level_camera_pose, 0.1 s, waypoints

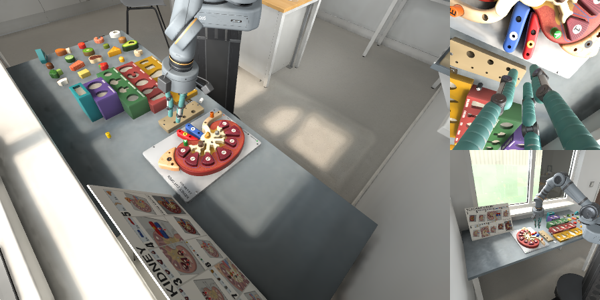R -141 558 564, -19 98 2, 39 9 -92, 25. Base. Camera 653, 3 80 60, 100 -4 0
R465640391481598502539509408025 B500500500

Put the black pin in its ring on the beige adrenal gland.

R461640400488599495581507442025
